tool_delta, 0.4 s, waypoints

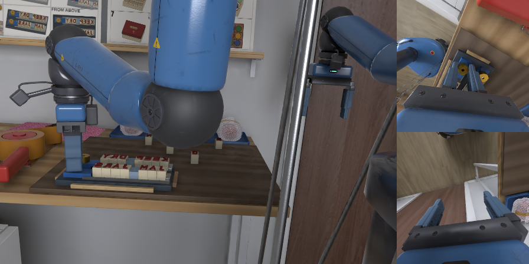R 336 152 853, 0 100 0, -100 0 6, 94. L -232 239 623, 0 100 1, -29 -1 96, 24. Base. Camera 288, 1 25 97, 100 -6 0

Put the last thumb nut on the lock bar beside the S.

R500500500 L501500500500500533515 B500500500
